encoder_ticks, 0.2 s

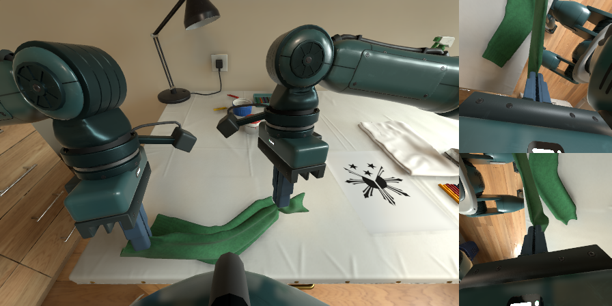R joints 101 31 -81 119 120 -101 -12, 293 -88 898, -24 -5 -97, 94 23 -25, 2. L joints 99 45 -75 136 124 -95 19, 227 126 895, -25 -6 -97, -94 -22 26, 3. Torso joints 221. Base. Head 0 41. Camera 113 0 1157, 75 0 -66, 0 -100 0
3193,2406,1129,3397,3408,898,1909,2,3169,2556,1200,3594,3463,962,2265,3,221,0,0,2048,2048,2518

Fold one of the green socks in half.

3179,2427,1129,3465,3435,924,1971,0,3148,2550,1184,3640,3453,1003,2290,0,221,0,0,2048,2048,2518
